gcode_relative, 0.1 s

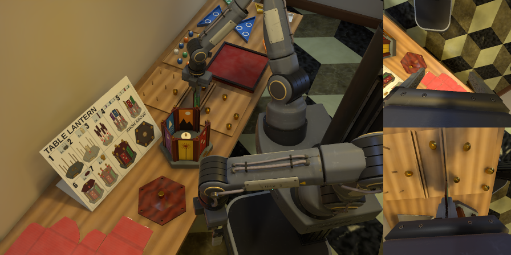R 342 -391 945, 0 0 -100, -80 60 0, 3. L 435 221 1124, 0 0 -100, 0 100 0, 110. Base. Camera 556 573 1987, -12 -60 -79, -98 20 0

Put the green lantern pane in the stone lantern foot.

T1 G91 G1 X-0.1 Y0.0 Z27.3 A0.0 B0.0 C0.0 S0.1
